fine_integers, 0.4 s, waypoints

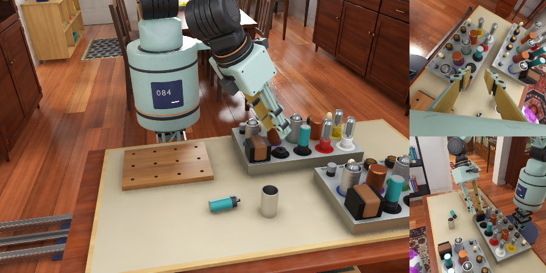R 704 249 173, -13 48 -87, 93 37 7, 45. Base. Camera 1453 -40 617, -85 12 -52, 16 99 -3
70378,24870,17292,-14987,-22561,-4788,4503,0,0,0

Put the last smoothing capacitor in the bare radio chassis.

77681,12995,13022,-15400,-19253,-6910,4503,2,1,2
